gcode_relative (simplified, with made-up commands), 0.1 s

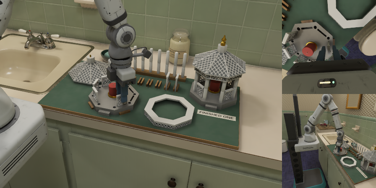R 376 -248 874, 0 0 -100, -67 -74 0, 23. Base. Camera -342 -560 1413, 78 27 -56, 34 -94 2

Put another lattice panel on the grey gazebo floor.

G91 G1 X4.9 Y-2.6 Z8.6 A0.0 B0.1 C1.0 S23.5
